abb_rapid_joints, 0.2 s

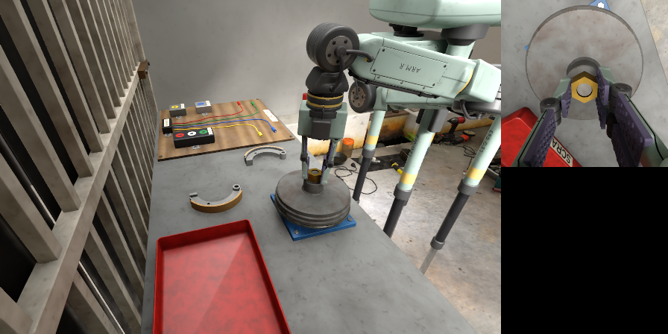R joints -105 107 72 99 70 105 109, 512 380 106, 0 0 -100, -95 31 0, 26. Torso joints 578. Base. Camera 665 833 427, -3 -83 -55, -100 5 -3
MoveAbsJ [-105.3,106.7,71.9,98.6,70.0,104.7,109.3], vmax, fine, tool0;
g_MoveTo 26.3;
Set_torso [577.6];
Set_base [0.0,0.0,0.0];

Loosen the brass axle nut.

MoveAbsJ [-106.1,108.9,73.7,98.6,68.2,102.5,88.2], vmax, fine, tool0;
g_MoveTo 0.0;
Set_base [0.2,0.0,0.0];
